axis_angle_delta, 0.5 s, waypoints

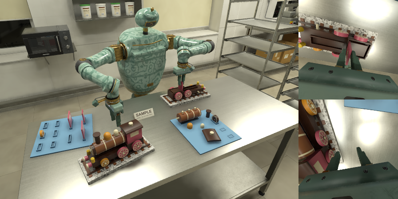R 541 -473 109, 0 1 -100, -100 -2 0, 51. L 431 71 129, 0 0 -100, -16 -99 0, 16. Base. Camera 1300 -761 719, -72 47 -52, 55 83 -1

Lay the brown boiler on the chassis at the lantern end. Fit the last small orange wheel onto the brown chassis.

right position: 0.0 0.0 0.0
left position: 0.9 1.8 3.6; rotation: -0.01 0.00 -1.00 4.8
base: 0.0 0.0 0.0
